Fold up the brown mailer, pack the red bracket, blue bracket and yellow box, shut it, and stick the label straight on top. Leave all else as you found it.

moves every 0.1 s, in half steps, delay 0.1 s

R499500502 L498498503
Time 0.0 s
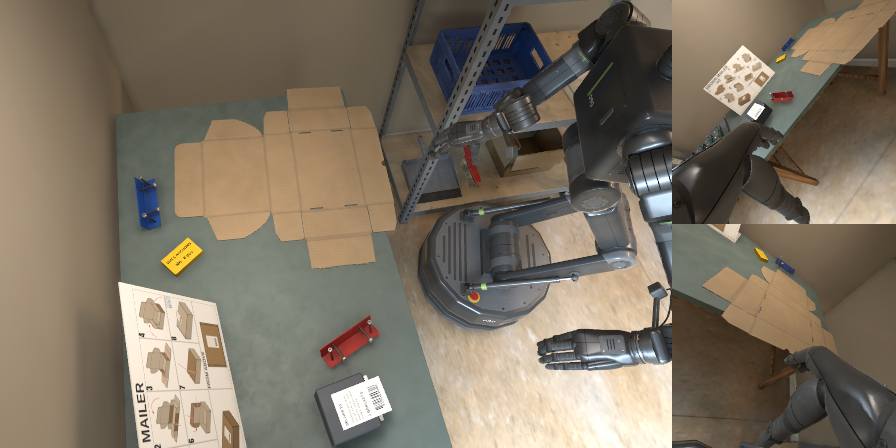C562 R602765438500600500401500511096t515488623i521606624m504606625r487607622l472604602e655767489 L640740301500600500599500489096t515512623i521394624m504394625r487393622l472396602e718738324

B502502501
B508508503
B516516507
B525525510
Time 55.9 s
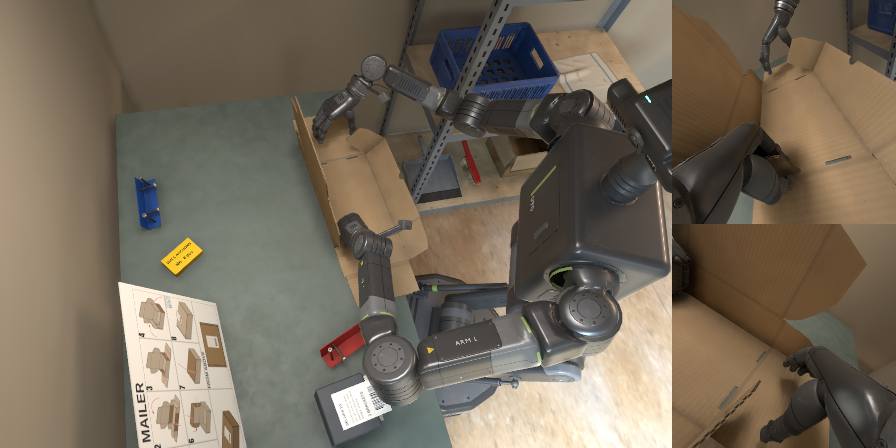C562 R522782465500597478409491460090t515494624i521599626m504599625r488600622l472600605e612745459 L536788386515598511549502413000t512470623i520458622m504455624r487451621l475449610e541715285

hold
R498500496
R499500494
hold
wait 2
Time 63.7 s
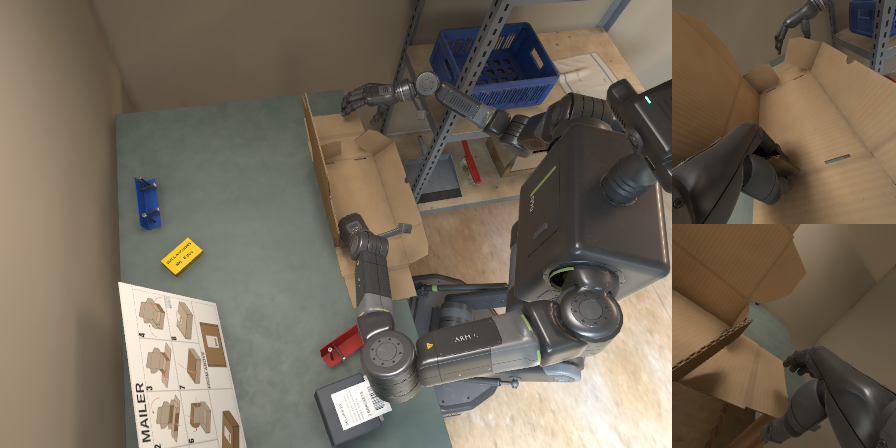C562 R540783484453588499412453493090t515494624i521599626m504599626r488600622l472600605e651757452 L537788385516598509540501409000t512470623i520458623m504455624r487451621l474449610e539711286

R544534505495518534500
R543536502495518534500
R542534501497516535500
R543536502497516535500
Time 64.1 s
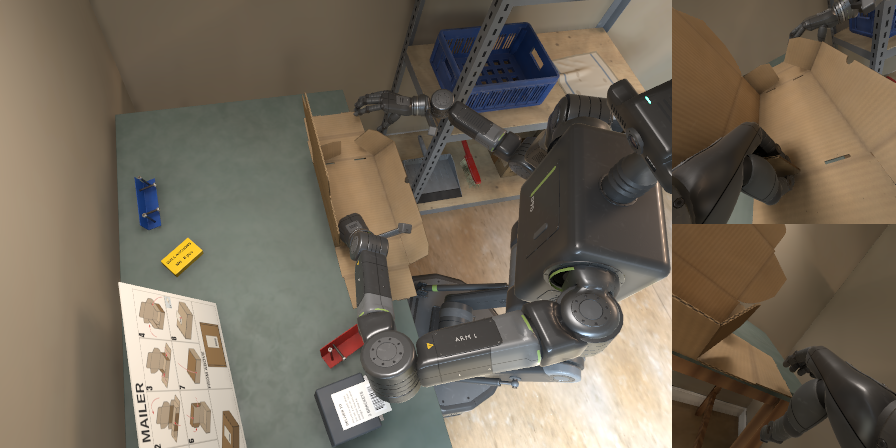C562 R549789486434575502425434505090t515494624i521599626m504599626r488600622l472600605e656763436 L537788385516598509540501409000t512470623i520458623m504455624r487451621l474449610e539711286

R539546501497518535500
R536560499495518534500
R526584495495516531500
R515594493495512526500
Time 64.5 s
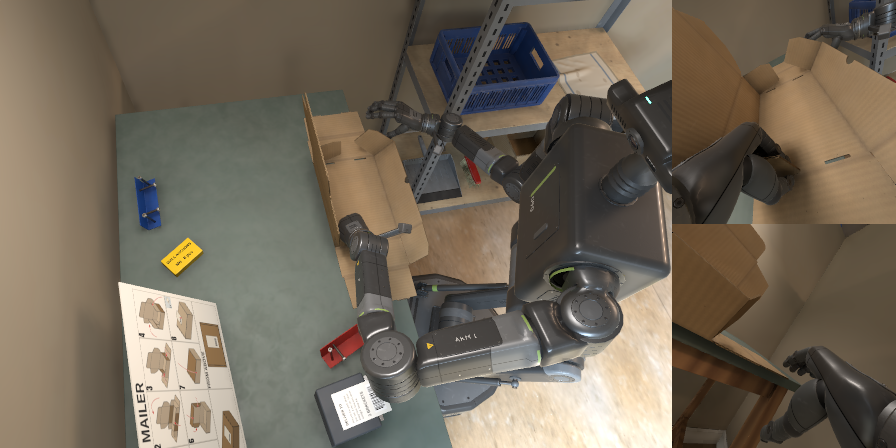C562 R557797487419558509444419516090t515494624i521599626m504599626r488600622l472600605e650768421 L537788385516598509540501409000t512470623i520458623m504455624r487451621l474449610e539711286

R487568491498508516500
R463528490
R449502488
R451494486498498499500
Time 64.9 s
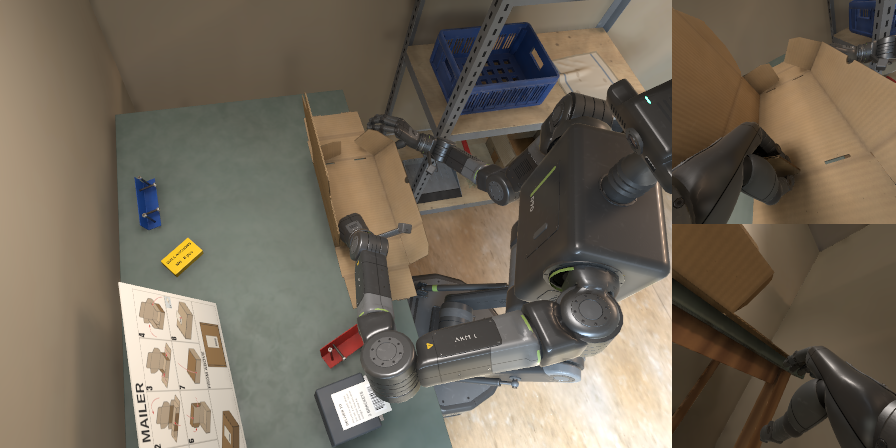C562 R557809485413547513456412520090t515494624i521599626m504599626r488600622l472600605e639768420 L537788385516598509540501409000t512470623i520458623m504455624r487451621l474449610e539711286

R467468491492494497500
R485442494484488495500
R500422493479482495500
R503418490476480495500e563496519
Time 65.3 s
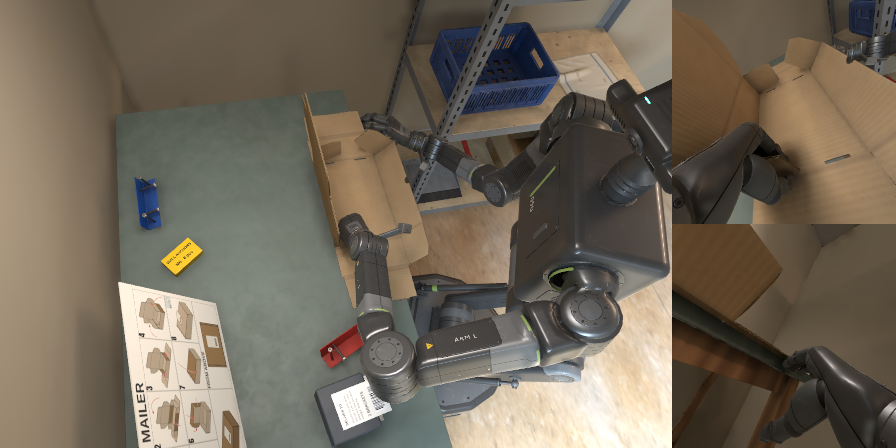C562 R549806483413548510455414522090t515494624i521599626m504599626r488600622l472600605e638768419 L537788385516598509540501409000t512470623i520458623m504455624r487451621l474449610e539711286

R503422485476480492500
R504428481474478488500i501502499
R506434472473478485500
R507442470472478484500
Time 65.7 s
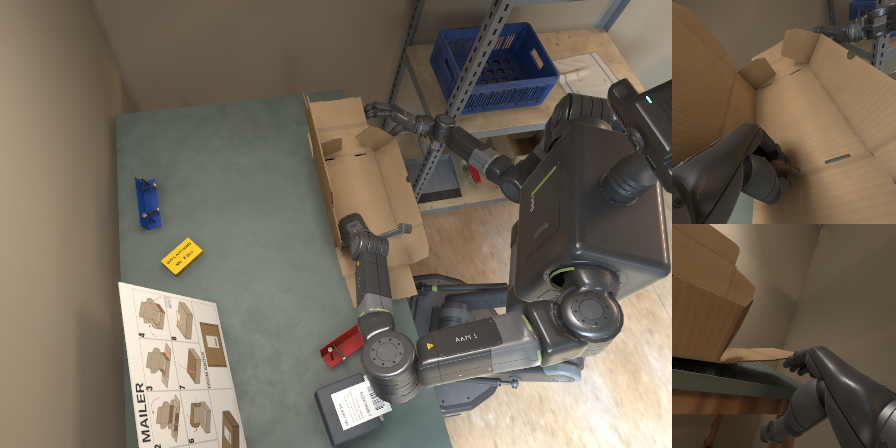C562 R550791480416553491447420529089t515494624i520598626m504599626r488600622l472600605e651767424 L537788385516598509541502409000t512470623i520458623m504455624r488452621l474450610e539712286

R509446467473478483500
R509450467474478481500
R508454462475480479500
R505458459474482481500i502501500
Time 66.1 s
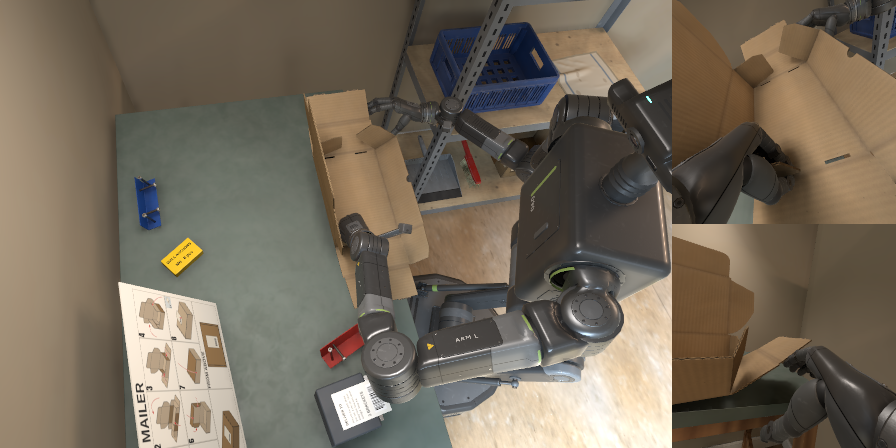C562 R552779473426559466432434533090t515494624i520599625m504599626r488600622l472600605e662763434 L537788386516598509541502409000t512470623i520458623m504456623r488452620l474451610e539712286

R504462451469488488500
R500468446468496496500
R498482459477500501500
hold
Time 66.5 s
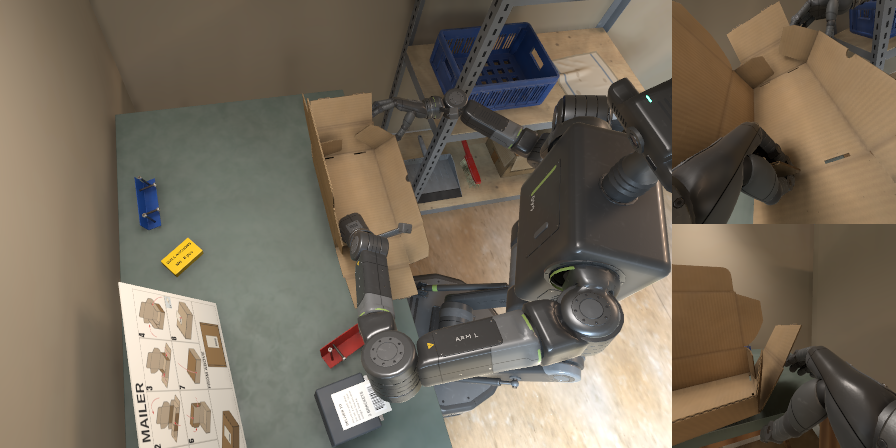C562 R554772464435556450424448539090t515494624i521600625m504599626r488600622l472600605e669758440 L537788386516598509541502409000t512470623i520458623m504456623r488452620l474451610e539712286

R498498496i501499500
Ri501499501
hold
R497506510508500499500i501499501
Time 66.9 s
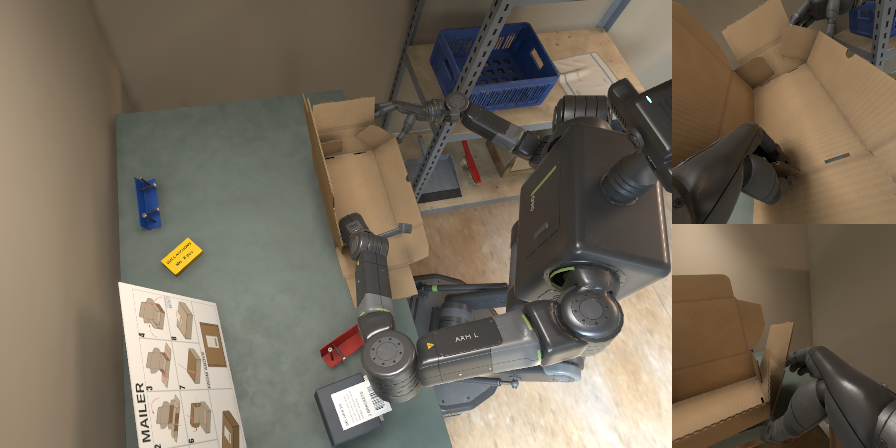C562 R554771461434554447425449542090t515494624i521600625m504599626r488600622l472600605e669759438 L537788386516598509541502409000t512470623i520458623m504456623r488452620l474451610e539712286

R496516532521498498500
R495526548530502502500i501498500
R491534550532510511500
R489540542530516517500
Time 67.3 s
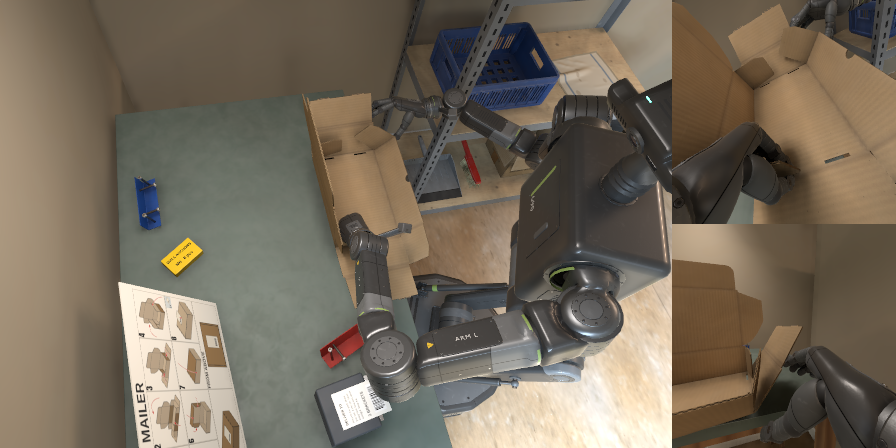C562 R554775468433560455426443535089t515494624i522599626m504599626r488600622l472600605e667759440 L537788386516598509540501409000t512470623i520458623m504456623r488452620l474451610e539711286

R488544533526520519500
R488546531526520519500
R489550529526520519500i500501500
R492554528529520518500i499501500
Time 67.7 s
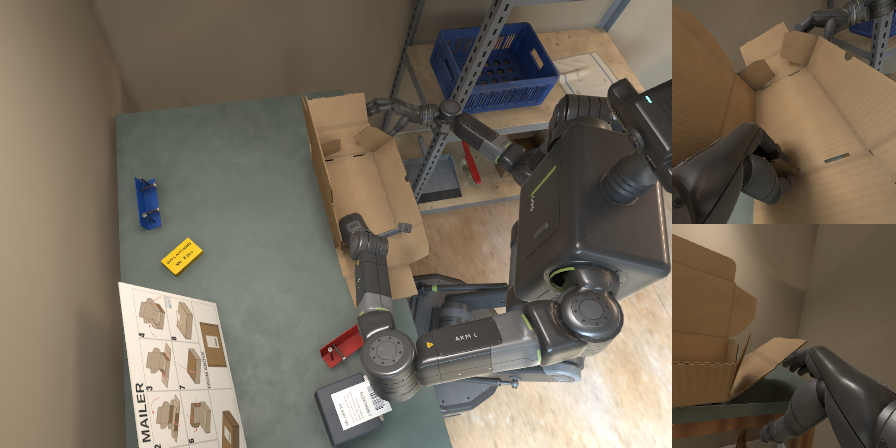C562 R551782475423557472436430533089t515494624i522598626m504599626r488600622l472600605e659765430 L537788386516598509540501408000t512470623i520458623m504455624r488452620l474451610e539711286

R495556526531518515500
R513544522526514509500
R541522518515508503500
R538498508508500503500
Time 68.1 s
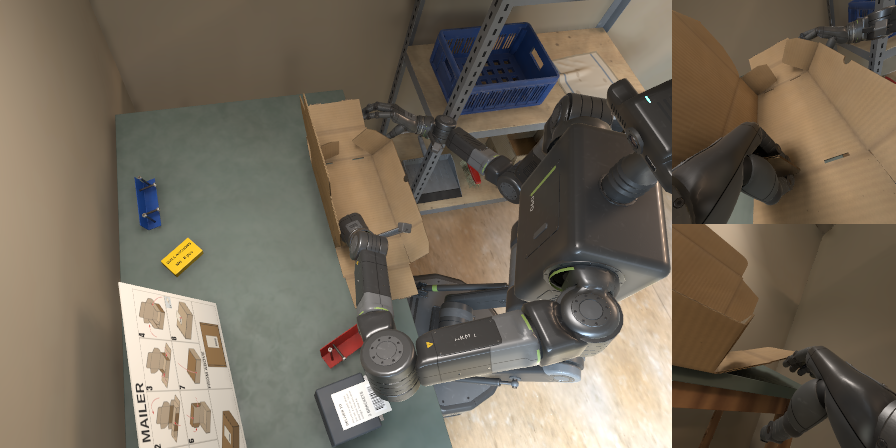C562 R552793482414551493449418525090t515494624i521599626m504599626r488600622l472600605e648768423 L537788386517598508540501408000t512470623i520458623m504455624r488452621l474450610e539711287

R495484494506492505500
R446484483511484505500e470498528
R423498480517480507500e445496541
R427522484520480507500
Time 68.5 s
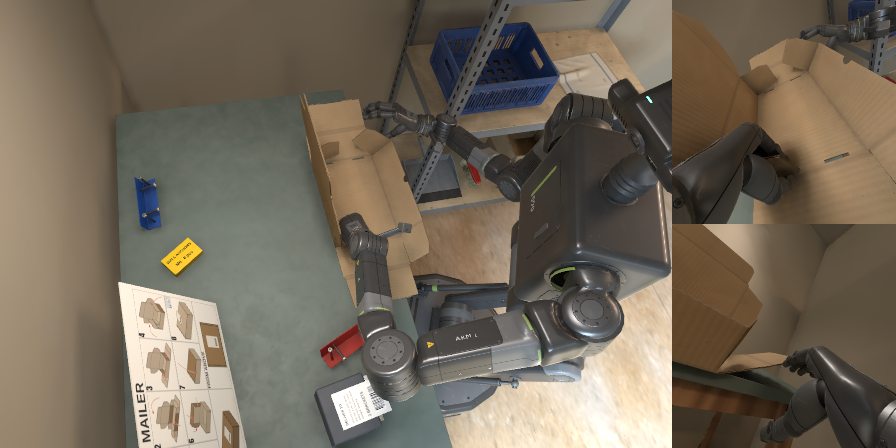C562 R549791480413549491450415517090t515494624i521599626m504599626r488600622l472600605e647768424 L537788386517598508540501408000t512470623i520457623m504455624r488452621l474450610e539711287

R441548486515484506500
R461556489m500501499
R480546493
R495532496m501503499
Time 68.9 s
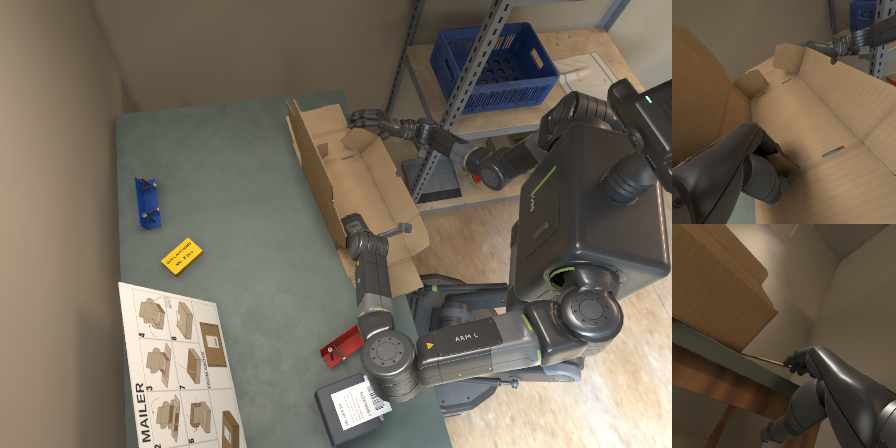C562 R540799478412546487453412506090t515494624i521601625m503597625r488600622l472600605e635766431 L537788386517598509541501409000t513469623i520456623m504455624r488453620l473452609e539711286

R498528499
R498520499i501496500
Ri501494501m501503500
Rm501501501r500499500
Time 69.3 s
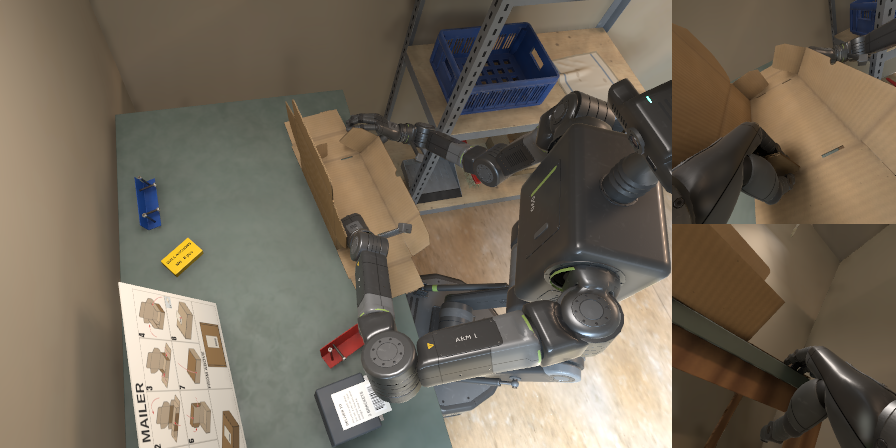C562 R539802478412545487454411505092t515494624i521603624m504600624r488602622l472600605e631765433 L537788385517598509541501409000t513469623i520456623m504455624r488453620l473452609e539712286

Ri500493501r500497500
Ri500493502
R497502498501498496500i500492502m501500502
R494480498504496488500r499497500
R490456497505494479500i500492502m500500501
